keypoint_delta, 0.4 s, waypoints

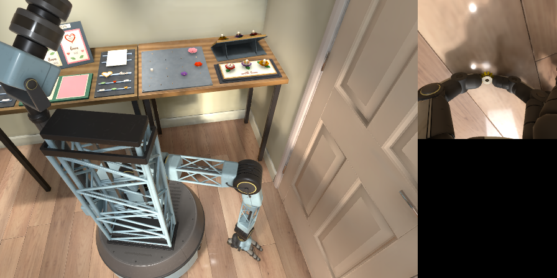R 194 1687 576, 0 100 -2, 94 -1 -33, 17, tips 0 -22 158, 30 123 158, 0 19 160, -30 121 160. Camera 1691, 0 75 66, 100 0 0

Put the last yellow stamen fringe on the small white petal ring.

R500501500504500499496501502t500501500i500489509m500498499r500496503
